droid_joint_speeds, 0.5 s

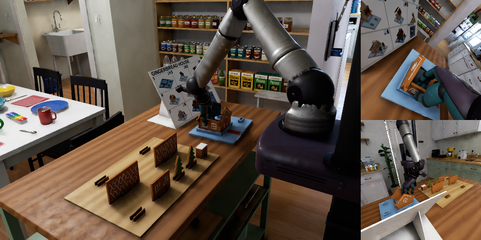R joints 31 54 17 97 101 -50 -46, 510 -257 70, 0 -1 -100, -2 -100 1, 14, tips 15 32 125, 24 61 125, 6 61 125, -10 40 66, -21 39 59. Torso joints 827. Base. Camera -75 803 629, 52 -75 -41, -83 -55 -4

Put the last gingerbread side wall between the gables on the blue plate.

[-0.01, -0.29, 0.10, 0.24, 0.01, 0.01, -0.12, 0.67, 0.000, -0.017, 0.000, 0.000, 0.017, 0.001, 0.000, 0.019, 0.000, 0.000, 0.000, 0.000, 0.000, 0.000, 0.000, 0.000, 0.000, 0.000, 0.000]
